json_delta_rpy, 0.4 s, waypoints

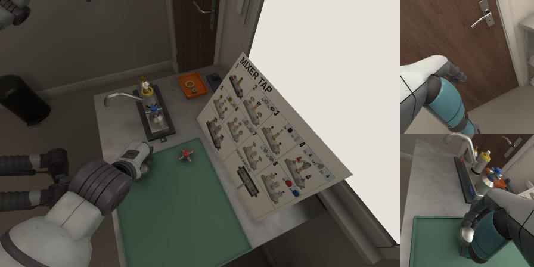R 620 -340 35, 1 0 -100, 58 82 0, 31, tips 22 32 153, 34 84 154, 9 83 154. L 706 475 203, 0 0 -100, -100 0 0, 119, tips 22 14 152, 30 -130 154, 6 -130 154. Base. Camera 691 -611 618, 23 47 -85, 91 -41 2

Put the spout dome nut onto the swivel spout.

{"right": {"position": {"x": 9.8, "y": 24.2, "z": 66.0}, "rotation": {"roll": 0.1, "pitch": -0.1, "yaw": 5.5}, "grip": 0.13, "thumb": {"thumb_x": 1.8, "thumb_y": 20.2, "thumb_z": -5.2}, "index": {"index_x": -1.2, "index_y": -11.0, "index_z": -2.5}, "middle": {"middle_x": -1.1, "middle_y": -11.8, "middle_z": -3.7}}, "left": {"position": {"x": -0.3, "y": 0.2, "z": 0.2}}, "base": {"forward": 0.0, "left": 0.2, "turn_left": 0.0}}
